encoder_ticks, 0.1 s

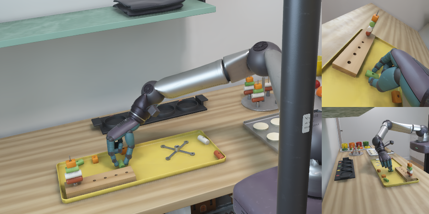R joints 12 78 69 77 -28 44 -50, 512 360 843, -20 14 -97, 3 99 14, 6, tips 15 31 124, 15 60 126, 7 44 69, -10 41 61, -21 40 55. Torso joints 637. Base. Camera -553 526 1498, 87 -26 -41, -32 -94 -9
2186,2931,2834,2921,1726,2551,1477,6,15,31,124,15,60,126,7,44,69,-10,41,61,-21,40,55,637,0,0,2048

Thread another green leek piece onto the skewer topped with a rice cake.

2197,2901,2845,2929,1738,2565,1493,0,15,36,123,16,55,125,7,44,69,-10,41,62,-21,40,55,637,0,0,2048
